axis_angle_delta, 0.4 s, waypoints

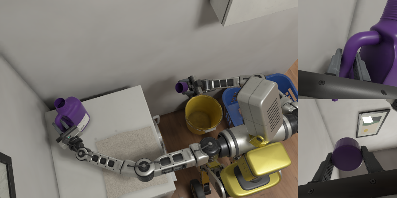R 428 196 74, -12 79 60, -99 -3 -16, 56. L 397 850 165, 91 42 -1, 42 -91 1, 24. Camera -172 550 1475, 39 -11 -92, -30 -95 -2

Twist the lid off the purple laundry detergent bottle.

right position: 0.0 0.0 0.1; gripper: 4.7
left position: -0.8 -0.3 -0.5; rotation: 0.37 -0.93 -0.01 2.7; gripper: 4.4
